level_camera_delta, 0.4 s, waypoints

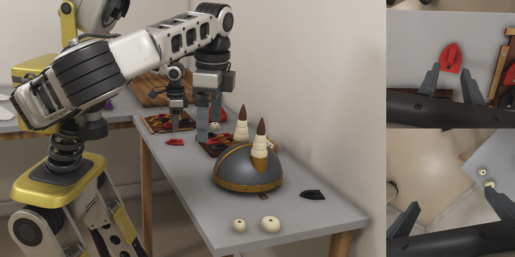R 40 317 822, 0 100 0, 26 0 97, 110. L -54 586 1496, 0 100 0, -12 0 99, 36. Base. Camera 651, 1 37 93, 100 -2 0

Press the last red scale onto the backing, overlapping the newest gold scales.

R500500500 L498548500500500500500 B500500500
